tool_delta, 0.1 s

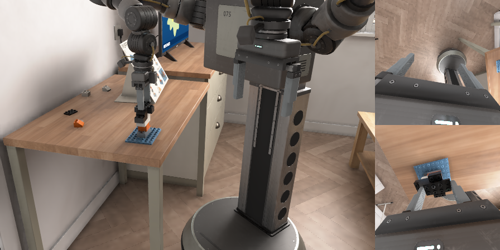R -144 394 1100, 0 100 0, 19 0 98, 63. L 148 208 609, 0 100 0, -62 0 78, 110. Base. Camera 516, 1 40 92, 100 -2 0

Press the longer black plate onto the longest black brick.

R500500501500500500515 L500500500 B500500500
